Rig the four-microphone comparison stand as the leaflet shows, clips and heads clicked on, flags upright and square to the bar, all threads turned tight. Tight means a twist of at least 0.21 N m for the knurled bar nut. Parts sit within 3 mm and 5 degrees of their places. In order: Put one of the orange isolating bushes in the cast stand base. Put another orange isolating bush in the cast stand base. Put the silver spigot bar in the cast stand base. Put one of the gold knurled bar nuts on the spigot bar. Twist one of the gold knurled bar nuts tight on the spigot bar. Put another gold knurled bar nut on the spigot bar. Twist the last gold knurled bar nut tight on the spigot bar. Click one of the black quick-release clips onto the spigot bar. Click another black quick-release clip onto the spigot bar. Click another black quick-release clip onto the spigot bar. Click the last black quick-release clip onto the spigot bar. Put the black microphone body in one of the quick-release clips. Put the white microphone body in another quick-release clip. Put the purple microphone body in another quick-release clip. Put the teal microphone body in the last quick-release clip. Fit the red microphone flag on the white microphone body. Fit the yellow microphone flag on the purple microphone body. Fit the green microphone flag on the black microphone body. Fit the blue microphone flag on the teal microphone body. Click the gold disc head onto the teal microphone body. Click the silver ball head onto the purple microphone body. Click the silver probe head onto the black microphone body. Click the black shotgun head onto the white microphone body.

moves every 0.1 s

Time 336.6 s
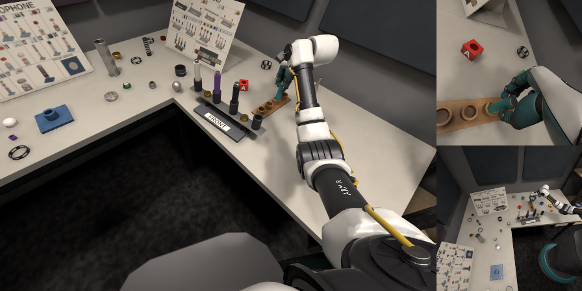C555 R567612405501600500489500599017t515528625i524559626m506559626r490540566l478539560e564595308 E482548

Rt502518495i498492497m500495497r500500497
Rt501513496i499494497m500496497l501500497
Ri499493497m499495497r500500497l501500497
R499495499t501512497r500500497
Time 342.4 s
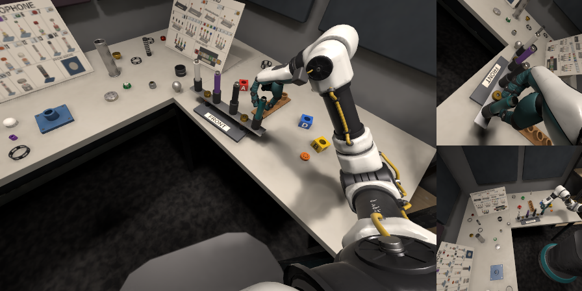C555 R535593356497600498422499563020t513527624i524562626m506563625r490543556l478542551e589597292 E482548

Rt501480500i499522500m500522500r500499504l500499503
Rt501486500i499518500r500498507l501498506
Ri499508500l501499503
Rm501502500r500500504l500500502
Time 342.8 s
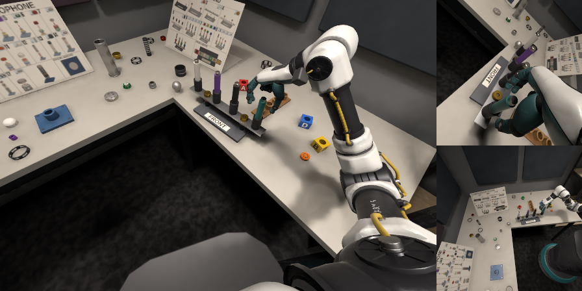C555 R535593356497600498422499563060t514509624i524584626m506584625r490541562l479539556e589597292 E482548

Rr500500502l500500502
Rr500500502
hold
Rr500500502l500500502
R499497499
R499488499l501500501
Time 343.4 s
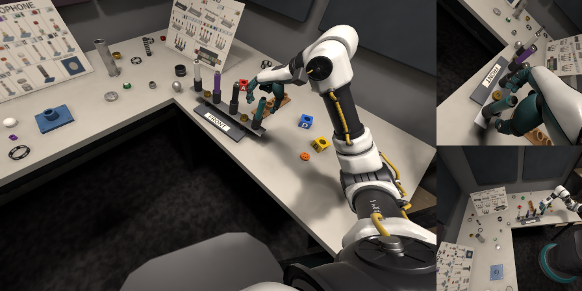C555 R535593356497600498422499563060t515509624i524584626m507584625r490541566l478539559e589597292 E482548

R499477499
R499464499
R498459498r500499500
R499462498
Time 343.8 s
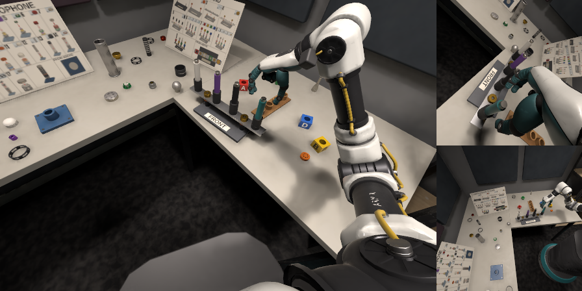C555 R535582356497600498422499563060t515509624i524584626m507584625r490541566l479539559e586592298 E482548

R499471499
R500484499
R499492499
hold
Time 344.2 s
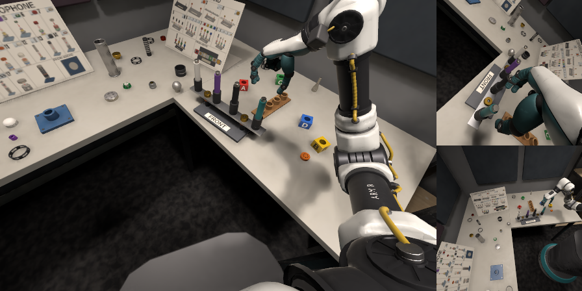C555 R535575356497600498422499563060t515509624i524584626m507584625r490540566l479539559e583589302 E482548

hold
hold
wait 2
B505497503
B514493509
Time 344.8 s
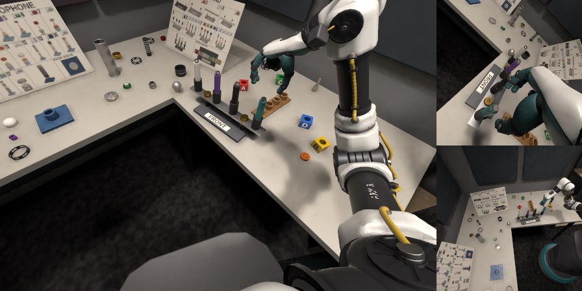C555 R535575356497600498422499563060t515509624i524584626m507584625r490540566l479539559e583589303 E482548

B524488516
B532484522
B539481527
B545479530
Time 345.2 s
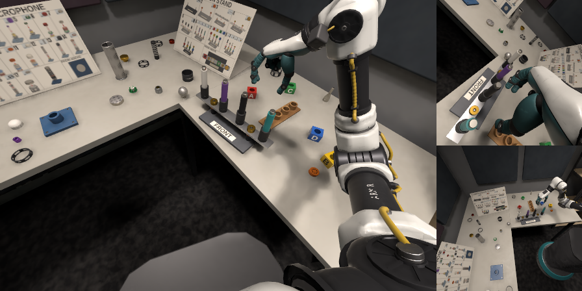C555 R535575357497600498422499563060t515509624i524584626m507584625r490540566l479539559e583589303 E482548

B547478532
B547478532
B544479530
B539481526
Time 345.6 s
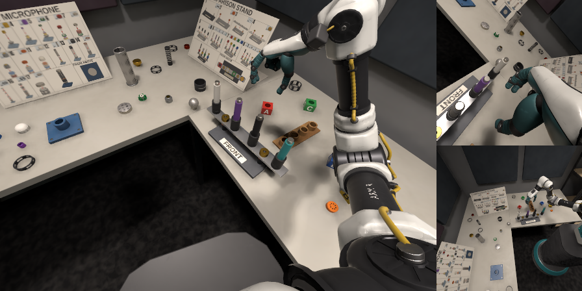C555 R535575356497600497422499563060t515509624i524584626m507584625r490540566l479539559e583589302 E482548

B532484522
B523488516
B513493509
hold
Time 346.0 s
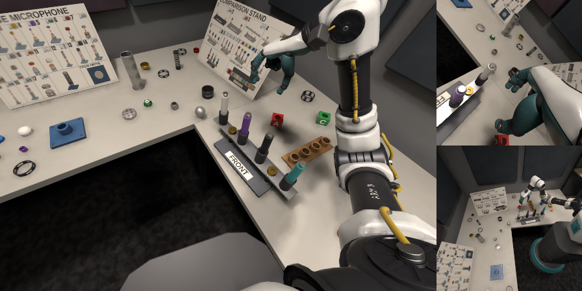C555 R535575355497600497422499563060t515509624i524584626m507584625r490540566l479539559e583589301 E482548

hold
hold
hold
hold
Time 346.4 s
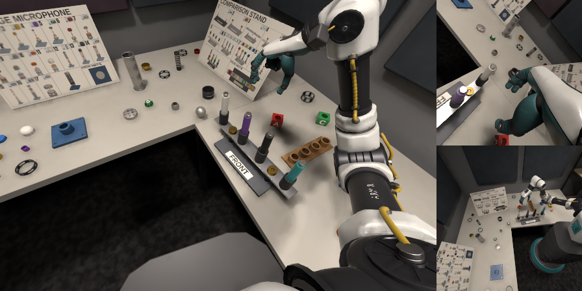C555 R535575356497600498422499563060t515509624i524584626m507584625r490540566l479539559e583589303 E482548

hold
hold
hold
R505508503500497500500
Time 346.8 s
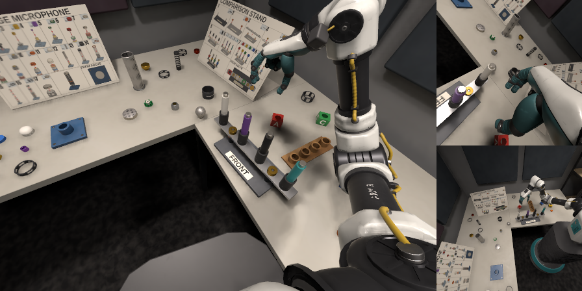C555 R535575356497600498422499563060t515509624i524584626m507584625r490540566l479539559e583589302 E482548

R512519508500495500500
R520532514501492499500
R524538517501490499500
R526543519501488499500
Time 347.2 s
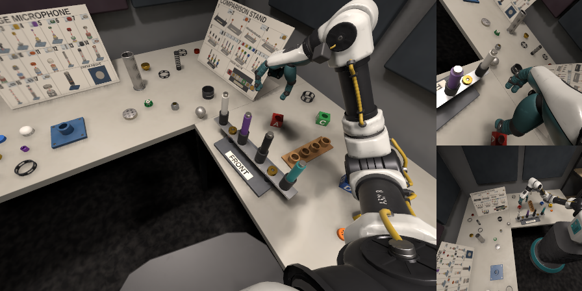C555 R542586361498600498416499555060t515509624i524584626m507584625r490540566l479539559e590590297 E482548

R527544520501488499500
R527543520502488499500
R527543520502488499500
R527543519502488499500
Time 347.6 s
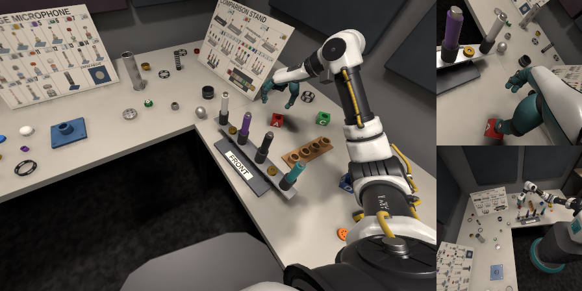C555 R552603369499600499409500541060t515509624i524584626m507584625r490540566l479539559e591592294 E482548

R526541518501489499500
R521533515501491499500
R514523510501493499500
R507511505
